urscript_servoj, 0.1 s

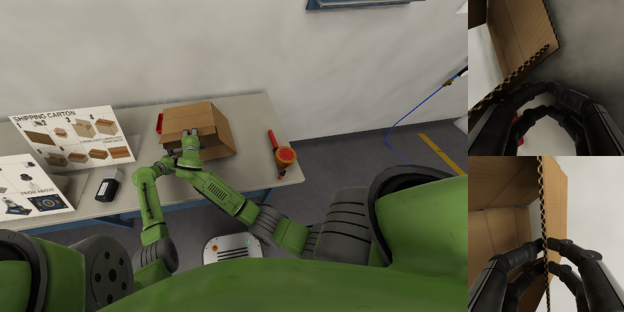R joints -47 -11 49 73 -25 -74 68, 578 104 196, 90 4 -43, 42 3 90, 0, tips 18 -6 145, 18 7 146, -18 7 146, -18 -5 146. L joints 18 -26 52 63 59 -66 -40, 575 214 22, 68 -35 -64, -57 29 -77, 0, tips 18 7 147, 18 -5 147, -18 -4 146, -18 8 146. Torso joints 782. Base. Head -9 58. Camera 101 -9 754, 51 -8 -85, -16 -99 0
servoj([-0.8233, -0.1980, 0.8497, 1.2745, -0.4378, -1.2933, 1.1864]) # right
rq_move(255) # right
set_thumb([0.018, -0.006, 0.145]) # right
set_index([0.018, 0.007, 0.146]) # right
set_middle([-0.018, 0.007, 0.146]) # right
set_ring([-0.018, -0.005, 0.146]) # right
servoj([0.3109, -0.4529, 0.9085, 1.1081, 1.0242, -1.1591, -0.6911]) # left
rq_move(255) # left
set_thumb([0.018, 0.007, 0.147]) # left
set_index([0.018, -0.005, 0.147]) # left
set_middle([-0.018, -0.004, 0.146]) # left
set_ring([-0.018, 0.008, 0.146]) # left
set_torso([0.782])
set_base([0.000, 0.000, 0.0000])
set_head([-0.1607, 1.0201])

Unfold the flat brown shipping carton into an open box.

servoj([-0.8237, -0.2029, 0.8520, 1.2803, -0.4325, -1.2886, 1.1868]) # right
set_thumb([0.018, 0.023, 0.126]) # right
set_index([0.018, -0.033, 0.115]) # right
set_middle([-0.018, -0.036, 0.112]) # right
set_ring([-0.018, 0.038, 0.111]) # right
servoj([0.3317, -0.5274, 0.9253, 1.1670, 1.0353, -1.1754, -0.7028]) # left
set_thumb([0.018, 0.003, 0.145]) # left
set_index([0.018, -0.001, 0.145]) # left
set_middle([-0.018, -0.002, 0.144]) # left
set_ring([-0.018, 0.005, 0.145]) # left
set_base([0.000, 0.000, 0.0002])
